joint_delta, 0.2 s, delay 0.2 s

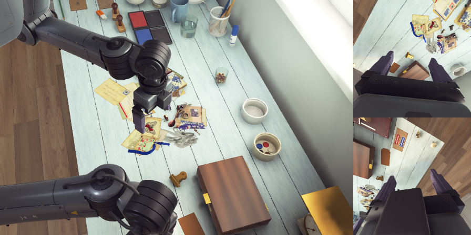R joints 22 -10 -43 80 31 -105 13, 461 46 262, 0 0 -100, 0 -100 0, 94. L joints -33 -1 9 134 18 -102 -26, 233 315 245, 0 0 -100, 0 100 0, 94. Torso joints 702. Base. Camera 612 -122 1012, -34 49 -80, 78 62 5

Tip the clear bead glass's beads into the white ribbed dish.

R506503495510504486501500 L501505499512499486505500 T468 B500500500
